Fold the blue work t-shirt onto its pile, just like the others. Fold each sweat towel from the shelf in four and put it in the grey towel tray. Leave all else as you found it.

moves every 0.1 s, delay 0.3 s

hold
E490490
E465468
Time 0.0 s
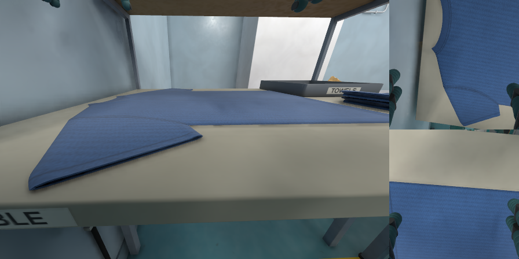C523 R552477303500600500401500484126t500425646i512574647m488574647e617453292 L444462341500600500599500516126t500575645i512426647m488426647e482436286 E491523

E435440
E414422
E415422
E438443
hold
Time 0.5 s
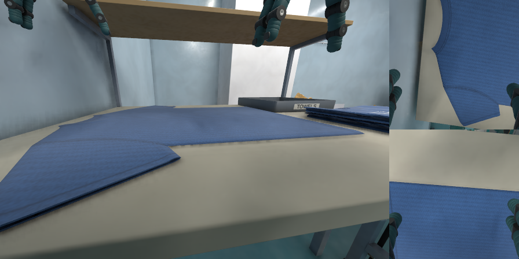C516 R543478308500600500404500471126t500425646i512574647m488574647e610454305 L432463333500600500596500528126t500575645i512426647m488426647e476437283 E478511

hold
hold
hold
hold
hold
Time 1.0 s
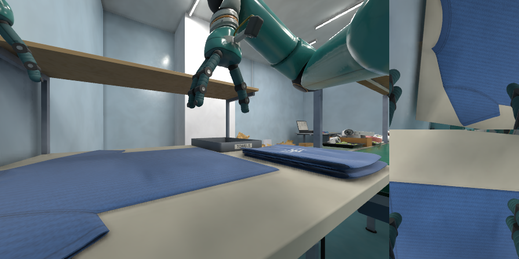C501 R516488318500600501417500444126t500425646i512574647m488574647e580465335 L402474307500600500583500556126t500575645i512426647m488426647e460447273 E466500

hold
B500498500
B499495499
B498490497
B498486495
B497481494
B497477494
B496473493
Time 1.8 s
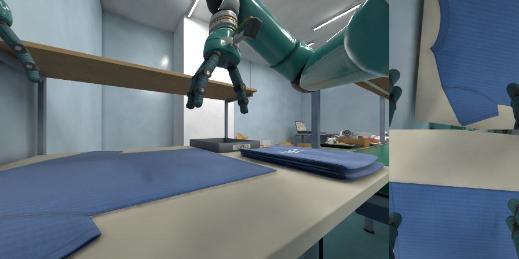C500 R516484322500600501418501443126t500425646i512574647m488574647e581461340 L402470311500600500583500556126t500575645i512426647m488426647e461443278 E466500

B495470492
B495467491
B495465490
B494464489
B494464489
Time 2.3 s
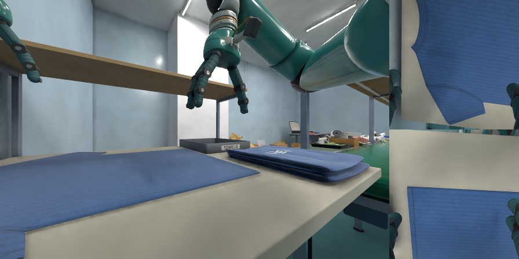C499 R519487321500600501418501443126t500425646i512574647m488574647e585463340 L405472309500600500582500557126t500575645i512426647m488426647e466446277 E466500

B494463490
B494463490
B494463490
B494465490
B495467490
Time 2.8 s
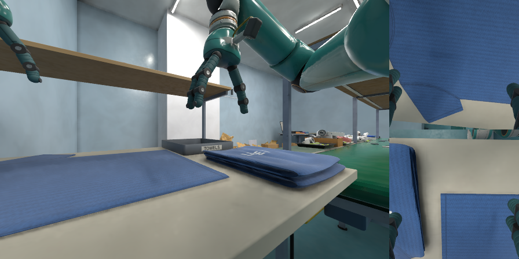C500 R523488322500600501417500444126t500425646i512574647m488574647e587464339 L409473313500600500583500555126t500575645i512426647m488426647e466447278 E466500

B495470491
B496472492
B496476493
B497480494
B498485496
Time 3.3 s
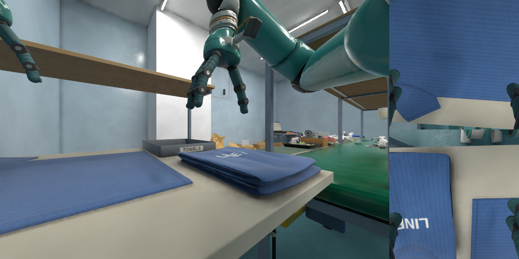C500 R521488321500600500417500444126t500425646i512574647m488574647e585464339 L407473311500600500583500556126t500575645i512426647m488426647e465447277 E466500

B498489497
B499493498
hold
hold
hold
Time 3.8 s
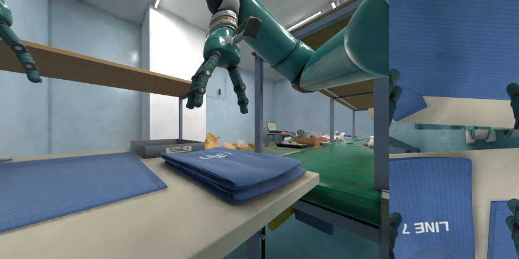C500 R517489322500600500418500443126t500425646i512574647m488574647e581465340 L403474310500600500582500557126t500575645i512426647m488426647e461448277 E466500

hold
hold
hold
R500501500 L500501500
Re503497499 Le501498500
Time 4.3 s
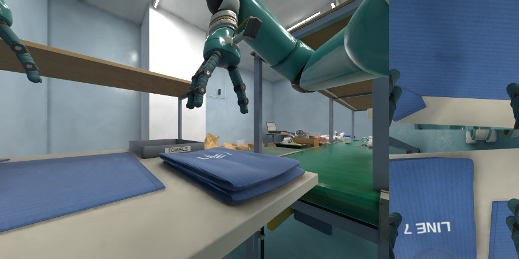C500 R516489321500600501418500443126t500425646i512574647m488574647e580465340 L402474309500600500582500557126t500575645i512426647m488426647e460448276 E466500

Re504494498 L500501500e502496500
Re505491497 Le503495500
R500501500e506490497 Le503495501
Re507488496 Le504493500
Re507488496 L500502501e504492500
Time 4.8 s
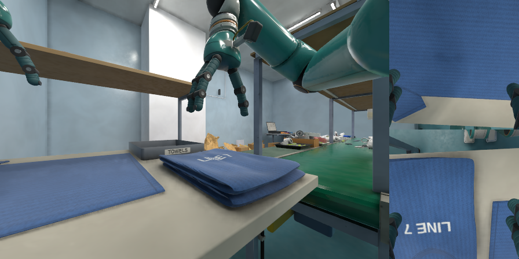C500 R516491321500600501418501443126t500425646i512574647m488574647e581465339 L402476309500600500582500557126t500575645i512426647m488426647e461448276 E466500

R500501500e507487496 Le504491500
Re507484495 Le504489499
Re506486495 Le504490499
R500501500e506486495 Le503491499
Re506483494 Le504487498
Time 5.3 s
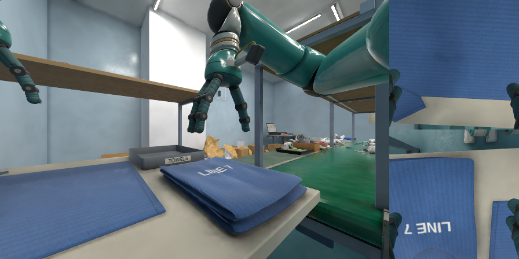C500 R518500318500600500418500443126t500425646i512574647m488574647e587466332 L404485307500600500583500556126t500575645i512426647m488426647e465452273 E466500

Re506484495 Le503487496
R500500500e504487495 L500500499e502489497
Re504489496 Le501490497
Re503490496 L500500500e501491497
R501499500e502492497 L500499500e500493497
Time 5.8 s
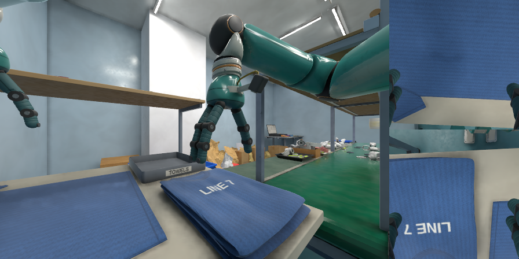C500 R515511317500600500418500443126t500425646i512574647m488574647e587470329 L401496305500600500583500556126t500575645i512426647m488426647e464457270 E466500

Re502493497 L500497500e500493497
R500499500 Le501497498
hold
hold
hold
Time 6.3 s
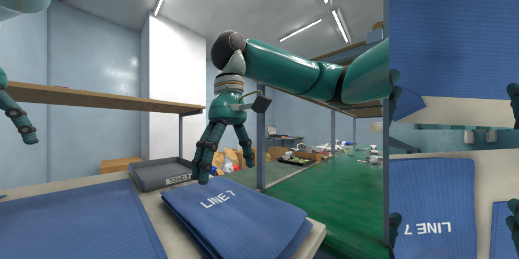C500 R514520314500600500418500443126t500425646i512574647m488574647e588475324 L400505303500600500583500556126t500575645i512426647m488426647e463462266 E466500

hold
hold
E502502
E519511
E549526
E583544
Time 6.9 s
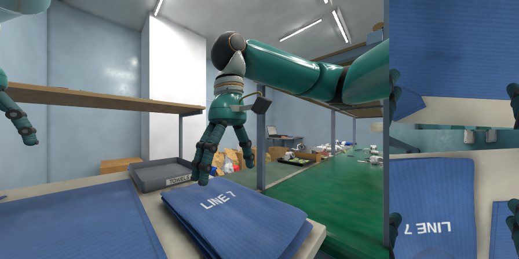C500 R514521314500600500418500443126t500425646i512574647m488574647e588476324 L401506303500600500583500556126t500575645i512426647m488426647e463463266 E466500

E612559
E627567
E626567
E609558
E578541
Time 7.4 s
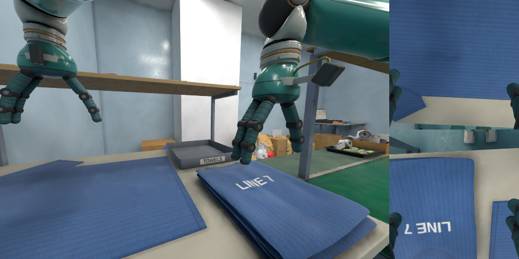C506 R537516309500600500407500462126t500425646i512574647m488574647e610472303 L423502323500600500593500537126t500575645i512426647m488426647e476459274 E491513

hold
hold
hold
hold
hold
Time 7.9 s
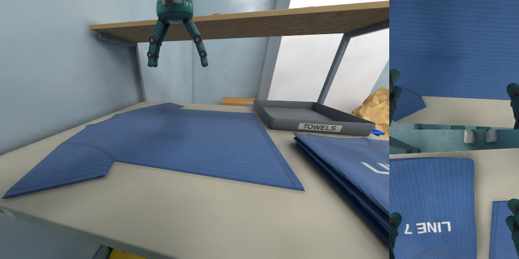C525 R578511276500600500402500519126t500425646i512574647m488574647e637466231 L491496350500600500598500480126t500575645i512426647m488426647e508454280 E514526

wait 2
R497502502t500507500i500493500m500493500
R493504505t500512500i500488500m500488500
R489507508t500511500i500489500m500489500
R487508510t500509499i500490499m500490499
R485509512t500507500i500489500m500489500
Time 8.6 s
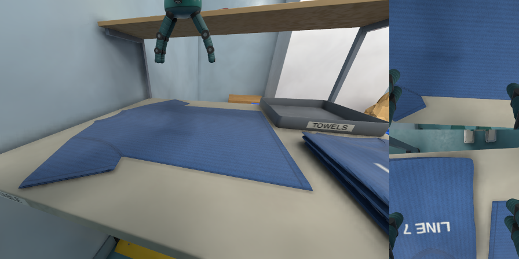C526 R579511274500600500403500523117t500432646i512567647m488567647e636467228 L495495351500600500597500476126t500575645i512426647m488426647e510453280 E514526

R483510513t500506500i500489500m500489500
R482511513500501500500t500506500i500488500m500488500e489507523
R482511512t500507500i500489500m500489500e490501521
R482510513t500507500i500489500m500489500e490503520
R482511513t500508500i500488500m500488500
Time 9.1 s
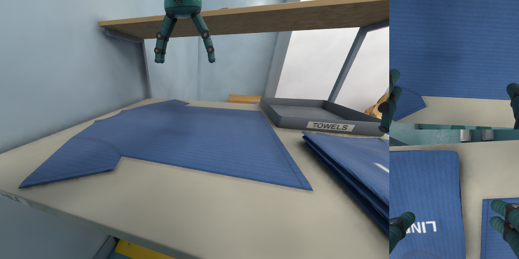C526 R570516281500600500403500523088t500444646i512550647m488550647e631473240 L495495351500600500597500476126t500575645i512426647m488426647e510453280 E514526

R482510513t500509500i500488500m500488500
R483511513t500509500i500488500m500488500
R483510513t500509500i500495500m500495500
R482510513t500510500i500496500m500496500
R482510513t500512500
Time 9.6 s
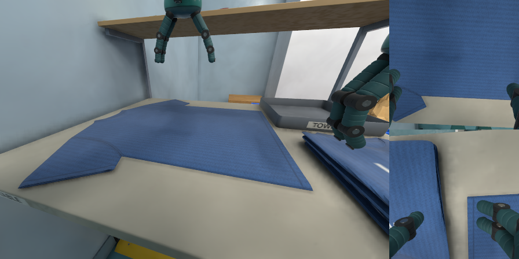C526 R560522287500600500403500523059t500456646i512532647m488532647e625477251 L495495351500600500597500476126t500575645i512426647m488426647e510453280 E514526

R483511512t500503499i500495499m500495499
R484510512t500511497i500489497m500489497
R485509511t500503499i500498499m500498499
R488506509t500511498i500495499m500495499
R492505506500501500500t500499501i500505501m500505501
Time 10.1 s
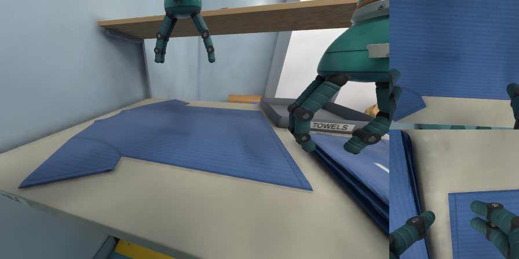C526 R551528294501600500403501523039t500469645i512525646m488525646e616482260 L495495351500600500597500476126t500575645i512426647m488426647e510453280 E514526

R496503503i500505501m500505501
hold
Rt500498501
hold
hold
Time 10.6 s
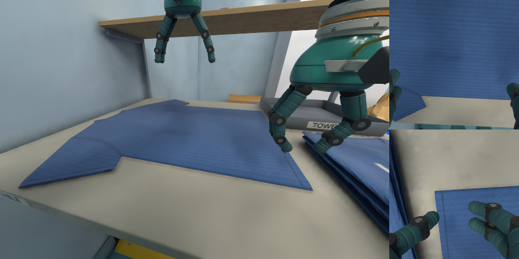C526 R547530297501600500403501524038t500472645i512527646m488527646e613484263 L495495351500600500597500476126t500575645i512426647m488426647e510453280 E514526

R498500500 B500499500
R495500501 B500496500
R493500502 B500493500
R492500502 B500490500
R490500503 L501500500 B500488500
R487500503 B500487500
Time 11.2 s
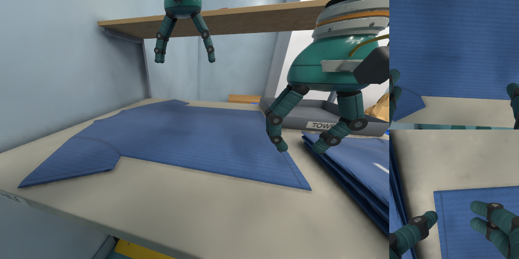C526 R546530297501600500403501524040t500471646i512528646m488528646e612484264 L496495350500600500597500476126t500575645i512426647m488426647e511453279 E514526

R486500503 B500486500
R486500504 B500485500
R487500504 B500486500
R488500503 B500487500
R488500503 B500488500
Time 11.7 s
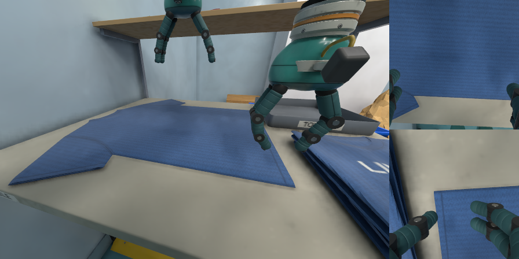C525 R538529298501600500403501525040t500471646i512528646m488528646e606484267 L495494350500600500597500476126t500575645i512426647m488426647e510452279 E514526

R490500503 B500490500
R494500502 B500493500
R496500501 B500496500
hold
hold
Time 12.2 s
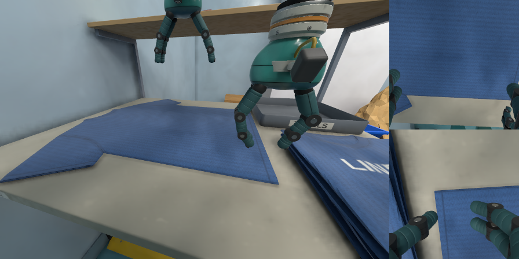C525 R531528298501600500403501526040t500471646i512528646m488528646e599484268 L495494348500600500597500475126t500575645i512426647m488426647e508451277 E514526

hold
hold
hold
R500500500 L494502497t500494500i500506500m500506500e501497498
L488505493t500488500i500512500m500512500e503493494
L482508489t500488500i500512500m500512500e504489491
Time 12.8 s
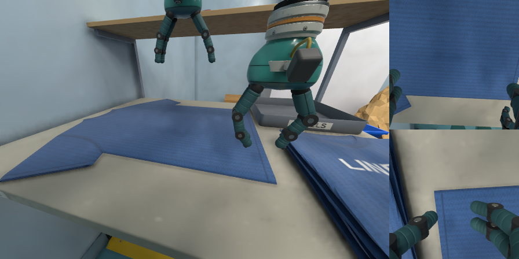C526 R530529301501600500403501525040t500471646i512528646m488528646e598485272 L493495351500600500597500476126t500575645i512426647m488426647e507453280 E514526

L478510486t500490500i500511500m500511500e504487490
L473512484t500493500i500511500m500511500e503489492
L469515481t500495500i500511500m500511500e503497494
L466515480t500495500i500511500m500511500e503503496
L465515480t500494500i500511500m500511500e502504498
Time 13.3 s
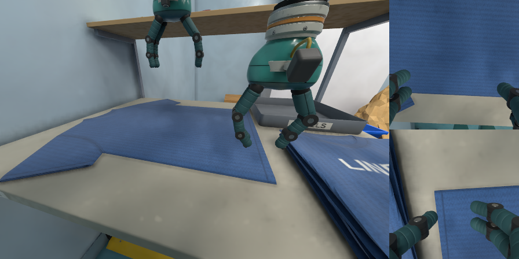C526 R530530301501600500403501525040t500471646i512528646m488528646e598485272 L485499346500600500597500476102t500560646i512441647m488441647e509448276 E514526

L465516480t500492500i500511500m500511500e500505502
L466514480t500491500i500511500m500511500e499503503
L466515480t500491500i500512500m500512500e497504506
L466515480t500491500i500512500m500512500e496503507
L465515480t500492500i500505500m500505500e495503509
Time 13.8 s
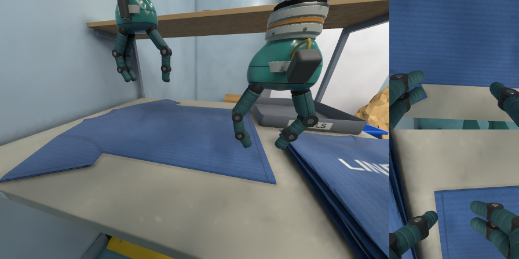C526 R530530301501600500403501525040t500471646i512528646m488528646e598485272 L466507336500600500597500476076t500551646i512458647m488458647e510449276 E514526

L466516480t500491500i500505500m500505500e492502512
L466516480t500489500
L466515480t500497499i500504499m500504499
L466516480t500488497i500511497m500511497
L465515480t500497499i500502499m500502499
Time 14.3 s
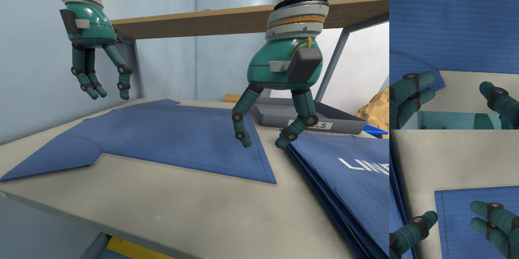C526 R530529301501600500403501525040t500471646i512528646m488528646e598484272 L447515325500600500597500476051t500538646i512470647m488470647e506450281 E514526

L465515480t500489498i500506499m500506499
L466515480t500501501i500495501m500495501
L466515480e478513523
L467515481i500495501m500495501
L471513483
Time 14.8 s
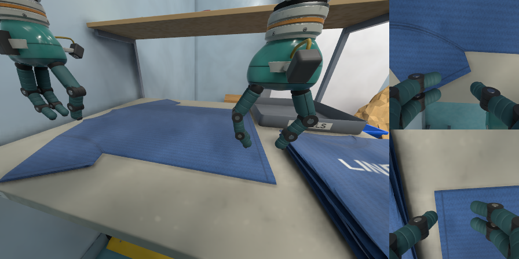C526 R530530301501600500403500525040t500471646i512528646m488528646e598485272 L428524314500600500597500476032t500526644i512477645m488477645e497454292 E514526

L475510486
L480508489
L486507492
L492504495
hold
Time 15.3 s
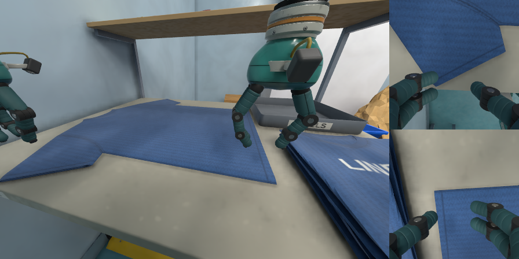C526 R530529301501600500403500525040t500471646i512528646m488528646e598485272 L412530304500600500597500476040t500529645i512472646m488472646e485459303 E514526

hold
hold
R500507500e502497500 L500506501
R500514500e503494500 L499512501
R500518501e503500498 L499516501
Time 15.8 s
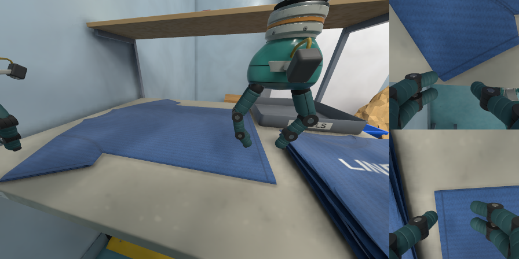C526 R530530301501600500403501525040t500471646i512528646m488528646e598485272 L409532303500600500597500476040t500529645i512472646m488472646e483460304 E514526

R500520502e501507497 L498517501
R500523501 L498519501
R501522500 L498519501
R500519500 L498517502
R500516501 L498513501
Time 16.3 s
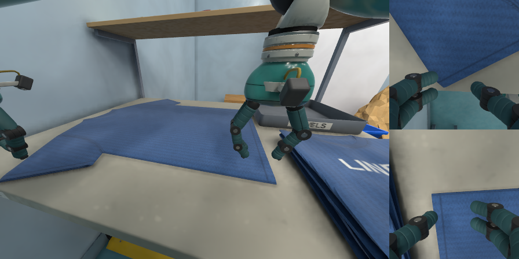C526 R530538301501600500403501525040t500471646i512528646m488528646e599486271 L409539303500600500597500476040t500529645i512472646m488472646e482466305 E514526

R500510500 L499508500
hold
hold
R500500500500500501500
hold
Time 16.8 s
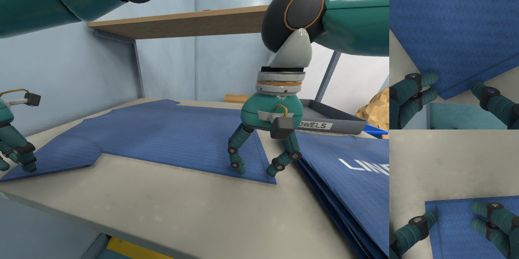C526 R530546302501600500403501525040t500471646i512528646m488528646e598490270 L408546304500600500597500476040t500529645i512472646m488472646e481470305 E514526

hold
hold
R501501500 L500501500
R501502500 L500502500
R500503500 L500502500500501500500
R499503500 L500502500
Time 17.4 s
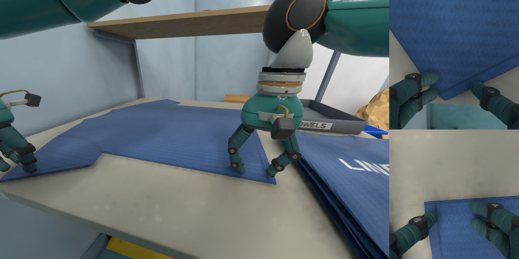C526 R530546302500600500403500525040t500471646i512528646m488528646e599490270 L408546304500600500597500476040t500529645i512472646m488472646e481470305 E514526

R500503500 L500502500
R500503500 L500502500
R500503500 L500503500
R500503500 L500503500
L500502500
